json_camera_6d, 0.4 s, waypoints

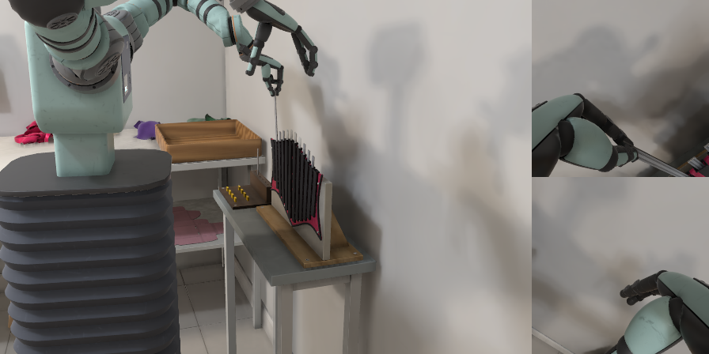R 24 -179 916, 0 96 30, 99 -4 14, 81, tips 13 -10 103, 18 89 104, 3 90 105. L 24 -236 1526, 11 96 24, -92 19 -35, 0, tips 13 -34 105, 14 -45 105, 5 -37 56. Base. Camera 581, 0 -96 -29
{"right": {"position": [0.024, -0.179, 0.916], "rotation": [-0.144, -0.293, 0.945, 0.990, -0.043, 0.138], "gripper": 0.081, "thumb": [0.013, -0.010, 0.103], "index": [0.018, 0.089, 0.104], "middle": [0.003, 0.090, 0.105]}, "left": {"position": [0.024, -0.236, 1.526], "rotation": [0.381, 0.186, -0.906, -0.918, 0.194, -0.346], "gripper": 0.000, "thumb": [0.013, -0.034, 0.105], "index": [0.014, -0.045, 0.105], "middle": [0.005, -0.037, 0.056]}, "base": [0.000, 0.000, 0.000]}

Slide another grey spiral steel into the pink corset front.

{"right": {"position": [0.024, -0.179, 0.916], "rotation": [-0.144, -0.292, 0.945, 0.990, -0.042, 0.138], "gripper": 0.081, "thumb": [0.013, -0.010, 0.103], "index": [0.018, 0.089, 0.104], "middle": [0.003, 0.090, 0.105]}, "left": {"position": [0.030, -0.185, 1.540], "rotation": [0.381, 0.186, -0.906, -0.918, 0.195, -0.346], "gripper": 0.000, "thumb": [0.014, -0.040, 0.103], "index": [0.015, -0.039, 0.103], "middle": [0.005, -0.037, 0.056]}, "base": [0.000, 0.000, 0.000]}
